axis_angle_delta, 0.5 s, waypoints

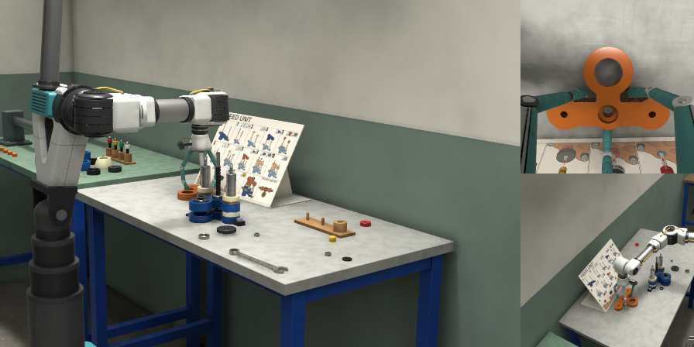R 603 158 19, 1 0 -100, 45 89 0, 75, tips 0 -43 200, 38 22 199, -39 22 199. Base. Camera -815 -2115 644, 58 79 -21, 81 -59 1

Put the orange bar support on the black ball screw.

position: 0.0 0.0 0.0; gripper: 4.6; thumb: 0.0 2.0 0.0; index: -1.6 -1.0 0.0; middle: 0.4 -0.2 0.0
base: 0.0 0.0 0.0
